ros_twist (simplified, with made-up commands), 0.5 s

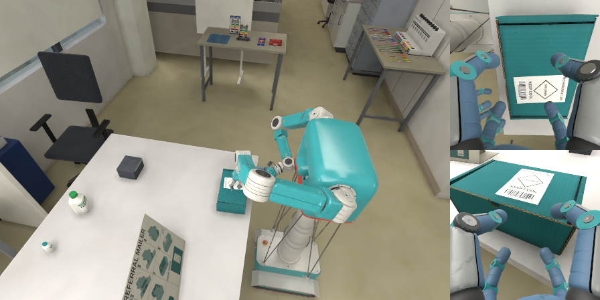R 333 -80 954, 85 43 -30, 13 -73 -67, 60, tips 0 -37 123, 46 0 122, 0 37 123, -36 0 123. L 414 45 1045, 0 -1 -100, 71 70 0, 79, tips 0 47 123, 46 0 123, 0 -46 123, -46 0 123. Base. Camera 398 835 2097, 9 -70 -71, -99 -15 2

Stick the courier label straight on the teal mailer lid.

right_twist: {linear: {x: 0.012, y: -0.201, z: 0.065}, angular: {x: 0.08, y: -0.14, z: 0.00}}
right_gripper: {position: 0.060}
right_thumb: {thumb_x: 0.000, thumb_y: 0.000, thumb_z: 0.000}
right_index: {index_x: -0.004, index_y: 0.000, index_z: 0.001}
right_middle: {middle_x: 0.000, middle_y: 0.000, middle_z: 0.000}
right_ring: {ring_x: 0.000, ring_y: 0.000, ring_z: 0.000}
left_twist: {linear: {x: 0.000, y: 0.213, z: 0.073}, angular: {x: 0.00, y: 0.00, z: 0.00}}
left_gripper: {position: 0.079}
left_thumb: {thumb_x: 0.000, thumb_y: 0.000, thumb_z: 0.000}
left_index: {index_x: 0.000, index_y: 0.000, index_z: 0.000}
left_middle: {middle_x: 0.000, middle_y: 0.000, middle_z: 0.000}
left_ring: {ring_x: 0.000, ring_y: 0.000, ring_z: 0.000}
cmd_vel: {linear: {x: 0.000, y: 0.000}, angular: {z: 0.000}}
